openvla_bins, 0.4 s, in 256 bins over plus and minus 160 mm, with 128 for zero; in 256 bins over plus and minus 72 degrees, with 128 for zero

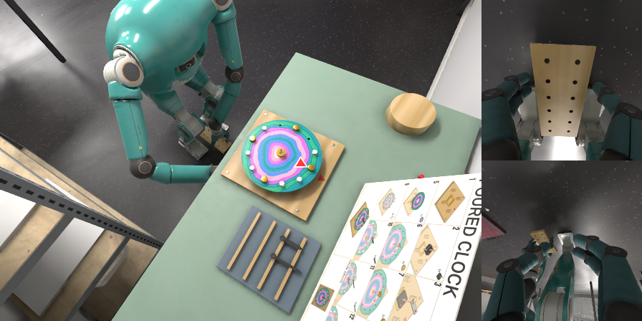R -124 56 1410, -10 -1 100, -82 57 -8, 34, tips 0 -26 146, 12 25 147, -12 25 147. L -127 -109 1707, 3 36 93, -65 71 -25, 97, tips 0 58 145, 12 -56 147, -12 -56 147. Base. Camera 1594, -10 -42 -90

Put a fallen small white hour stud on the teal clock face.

128 128 128 128 128 128 69 128 128 128 128 128 128 128 128 128 128 128 128 128 128 128 172 128 121 128 128 131 128 128 131 128 128 128 128
